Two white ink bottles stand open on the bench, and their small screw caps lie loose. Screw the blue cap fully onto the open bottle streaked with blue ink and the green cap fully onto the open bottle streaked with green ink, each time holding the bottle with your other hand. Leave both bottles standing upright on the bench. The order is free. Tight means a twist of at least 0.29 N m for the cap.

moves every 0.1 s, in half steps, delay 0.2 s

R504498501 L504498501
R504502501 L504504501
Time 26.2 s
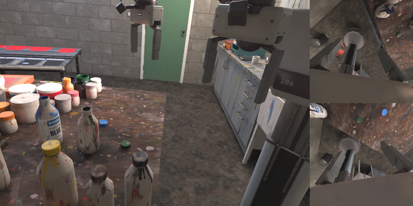C527 R492540410500600500435500576104e531458457 L539538335500600500435500576104e604445325

R504516501e497518495 L504516501e496520501
R504534499e497536495 L504534499e496538501
R504550499e496550497 L504550499e494552501
R502554498e494552499 L502556498e492554499
R504552501e494552499 L504554501e492552499
R504548501e496550497 L504548501e494550501
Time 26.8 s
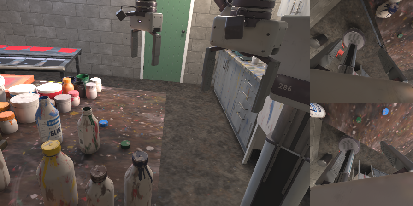C527 R492547410500600500435500576104e530466458 L539545335500600500435500576104e604454325

R504542501e499548496 L504542501e496550501
R504544501e497548495 L504546499e496552501
R504542499e499546496 L504542499e498550502
R504532499e501540494 L504532499e501544506
L502514500
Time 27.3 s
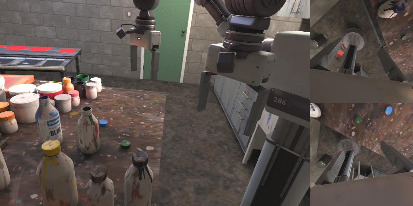C527 R492560410500600500435500576104e530477458 L539558335500600500435500576104e604465325

hold
hold
hold
hold
R500500500500498502460 L504502501500496500500
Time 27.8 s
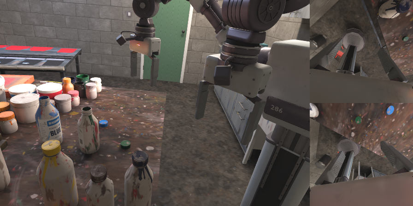C527 R492562410500600500435500576104e531480457 L539560335500600500435500576104e604468325

R484502497499484506460 L502508502500472500500
R466506495498464510460 L501514504500442500500
R437512490499436516500 L501524508500410500500
R413516486500414522500 L499530508500392502500
R397518486505400529500 L498534510500382500500
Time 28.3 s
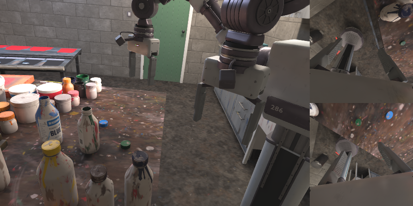C527 R487563409496600499424498565081e529480456 L538562336501600500418500558104e602470323

R391518485509394534500 L498534510500378500500
R391518485514392537500 L500532512500376500500
R391516485518394537500 L500532512500376502500
R391516487524394538500 L502532512500376502500
R391516485528398539500 L500534510500378500500
